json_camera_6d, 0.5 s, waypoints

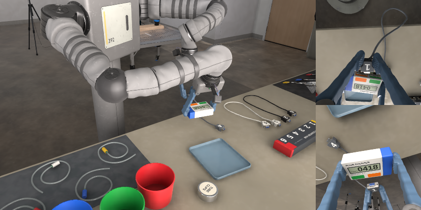R 159 16 977, -11 66 74, -95 15 -27, 103. L 125 -46 1049, 2 90 44, 94 -17 30, 18. Camera 596, 0 -87 -49
{"right": {"position": [0.159, 0.016, 0.977], "rotation": [0.288, 0.736, -0.613, -0.951, 0.146, -0.272], "gripper": 0.103}, "left": {"position": [0.125, -0.046, 1.049], "rotation": [-0.340, -0.410, 0.846, 0.940, -0.169, 0.296], "gripper": 0.018}}

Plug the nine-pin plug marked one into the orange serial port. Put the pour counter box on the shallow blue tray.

{"right": {"position": [0.168, 0.011, 0.967], "rotation": [0.312, 0.730, -0.608, -0.943, 0.159, -0.293], "gripper": 0.093}, "left": {"position": [0.124, -0.046, 1.049], "rotation": [-0.340, -0.413, 0.845, 0.940, -0.161, 0.300], "gripper": 0.000}}
